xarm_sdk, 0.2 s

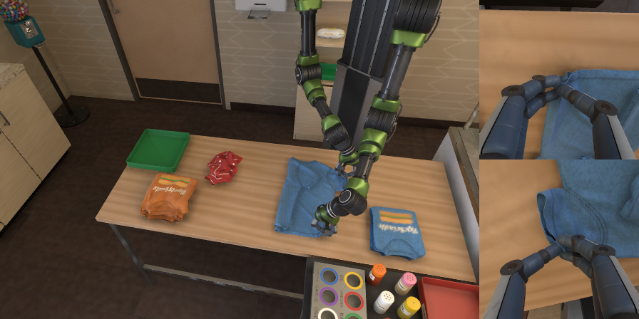R 249 219 50, -2 3 -100, 30 -95 -3, 0, tips 0 -5 140, 12 6 144, -12 7 144. L 540 328 34, 0 1 -100, 53 -85 -1, 0, tips 0 5 141, 12 -7 144, -12 -5 144. Base. Camera 1184 652 1190, -42 -54 -73, -75 66 -6
right.set_servo_cartesian([248.8, 218.6, 50.1, -178.4, 0.4, 17.5])
right.set_gripper_position(0)
right.move_thumb(0.0, -4.8, 140.3)
right.move_index(11.5, 5.6, 143.7)
right.move_middle(-11.5, 6.5, 143.7)
left.set_servo_cartesian([539.9, 328.4, 34.0, -179.7, -0.2, 32.1])
left.set_gripper_position(0)
left.move_thumb(0.0, 4.8, 140.6)
left.move_index(11.5, -7.3, 144.1)
left.move_middle(-11.5, -5.4, 143.6)
base.move(0.0, 0.0, 0.0)

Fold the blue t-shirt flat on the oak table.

right.set_servo_cartesian([254.2, 206.3, 68.5, -175.9, 1.1, 20.0])
right.move_thumb(0.0, 14.2, 128.9)
right.move_index(11.5, -11.1, 135.3)
right.move_middle(-11.5, -11.2, 134.6)
left.set_servo_cartesian([542.5, 323.1, 42.0, -177.7, 0.3, 32.1])
left.move_thumb(0.0, -14.7, 128.8)
left.move_index(11.5, 10.4, 135.5)
left.move_middle(-11.5, 10.6, 135.1)
